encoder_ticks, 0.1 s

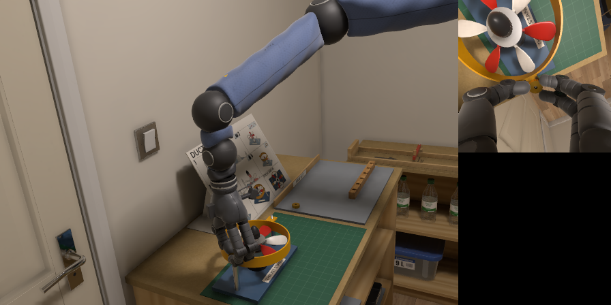R joints 84 15 -107 84 -71 -2 16, 769 30 106, -4 2 -100, -81 59 5, 14, tips 0 -19 158, 15 16 159, -15 19 160. Torso joints 938. Base. Camera 360 820 705, 42 -84 -35, -91 -41 -10
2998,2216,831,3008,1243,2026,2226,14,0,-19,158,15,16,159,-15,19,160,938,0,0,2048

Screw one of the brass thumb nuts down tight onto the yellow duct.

2967,2230,882,3011,1219,1986,2502,0,0,-14,155,15,12,158,-15,12,157,938,0,0,2048
